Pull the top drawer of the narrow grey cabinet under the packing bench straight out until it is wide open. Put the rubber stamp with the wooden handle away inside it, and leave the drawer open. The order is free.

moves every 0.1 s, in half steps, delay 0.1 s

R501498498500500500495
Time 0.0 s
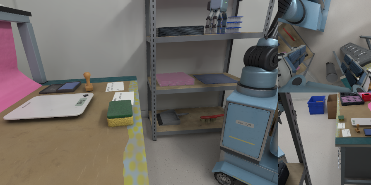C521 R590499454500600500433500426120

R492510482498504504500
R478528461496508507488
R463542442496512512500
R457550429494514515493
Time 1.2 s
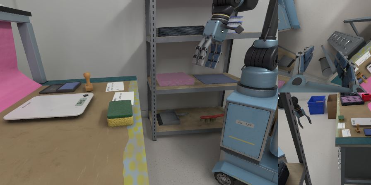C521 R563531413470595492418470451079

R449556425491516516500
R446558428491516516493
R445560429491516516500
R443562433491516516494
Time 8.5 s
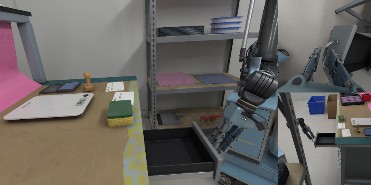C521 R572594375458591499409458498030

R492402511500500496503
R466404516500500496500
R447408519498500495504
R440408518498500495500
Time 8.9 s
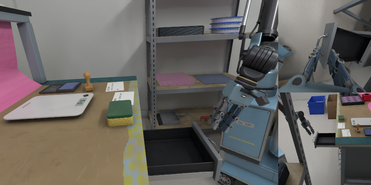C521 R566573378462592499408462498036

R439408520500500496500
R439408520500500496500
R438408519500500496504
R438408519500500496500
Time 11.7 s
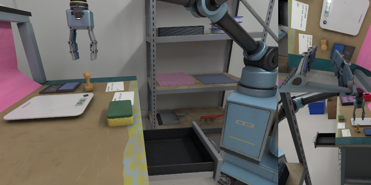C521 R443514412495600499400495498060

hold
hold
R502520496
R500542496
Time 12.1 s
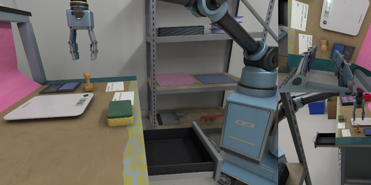C521 R443515412495600499400495498060

R500552496
R499550497500500500495
R499548497
R501544498500500500494
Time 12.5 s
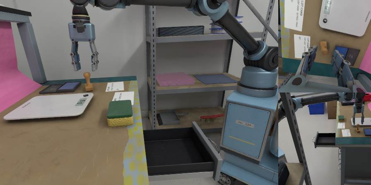C521 R442527412495600498400495498055

R501536498
R499526497
R501514498
hold
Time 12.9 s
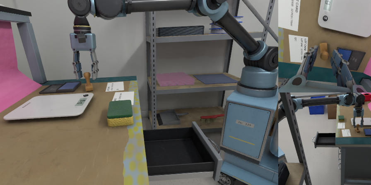C521 R442533411495600498400495498052

hold
R501498498500500500460
R501498498500500500460
R501498498500500500460
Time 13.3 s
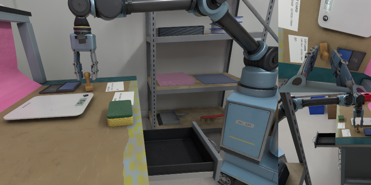C521 R442533411495600498400495498027

R501498498500500500472
R503494499
R504478500
R507460499
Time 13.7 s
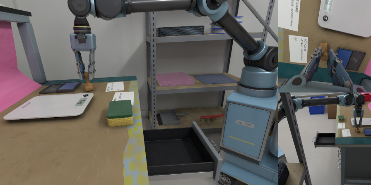C521 R442532411495600498400495498024

R510448499
R513448498
R510464499
hold
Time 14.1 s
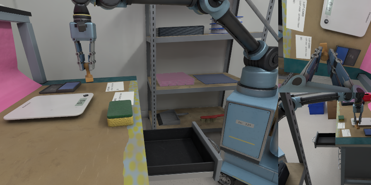C521 R444522411495600498400495498024

hold
hold
R527498487
R558498477
R582496467
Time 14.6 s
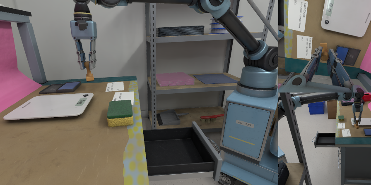C521 R448522410495600498400495498024

R591498465
R599496460
R601496461
R600496458
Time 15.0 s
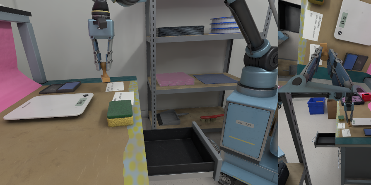C521 R468522402494600498400494498024

R600498458
R601498459
R601496461
R600498458501498498500
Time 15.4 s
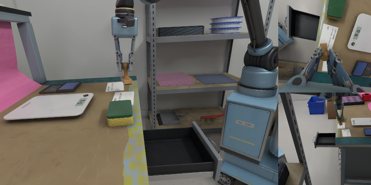C521 R490522393494600498400494498024

R600504458
R597516459
R593530462
R582548465
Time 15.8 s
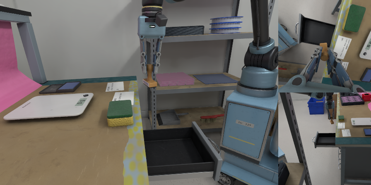C521 R511525384494600499400494497024

R570568472
R552584480
R535594485
R518600492
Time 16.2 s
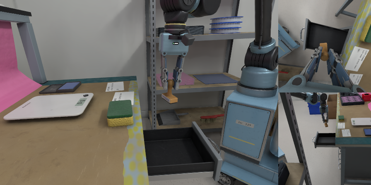C521 R524541379494600499400494497024

R507602495
R502602496
R501602498
R500602500
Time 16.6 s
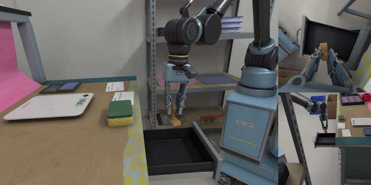C521 R526565378494600499400494497024

R500598500
R501588498
R503574499
R501554498
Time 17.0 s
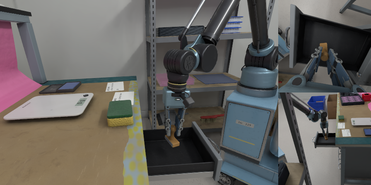C521 R526586378494600499400494497024

R501536498
R503528499
R501524498
R501512498
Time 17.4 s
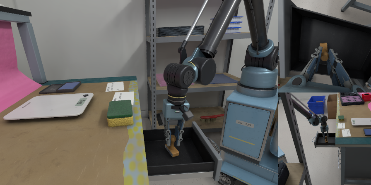C521 R526595378495600499400495497024

hold
hold
R501504498500500500531
hold
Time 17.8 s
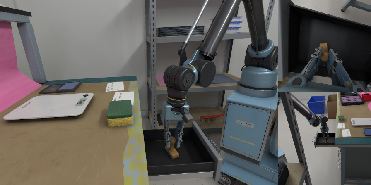C521 R526596378495600499400495497027

hold
hold
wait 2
R503486499
R503468499
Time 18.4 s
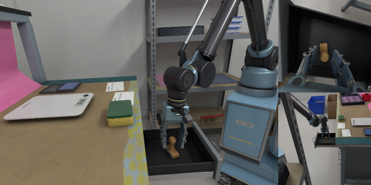C521 R526596378495600499400495497055

R504448500500500500504
R504430500
R509420500500500500509
R513414500
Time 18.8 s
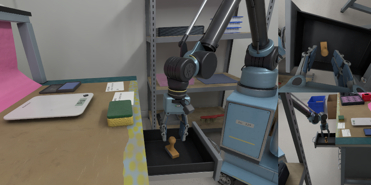C521 R526583379495600499400495497062

R516416500500500500512
R519422499
R520434497500500500508
R517450498
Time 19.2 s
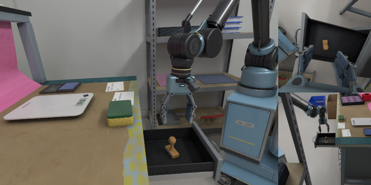C521 R530566379495600499400495497082

R512470499
R504486500
R503496499
hold
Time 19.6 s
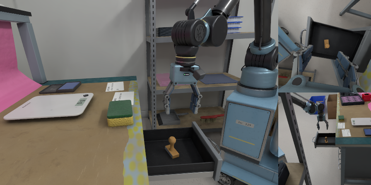C521 R532560379495600499400495497085

hold
hold
hold
hold
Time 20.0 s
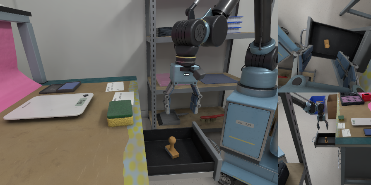C521 R532560379495600499400495497085

hold
hold
hold
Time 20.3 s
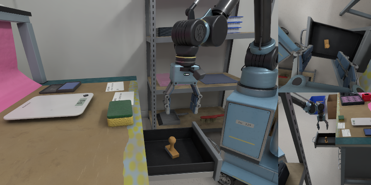C521 R532560379495600499400495497085

hold
hold
hold
hold
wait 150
done
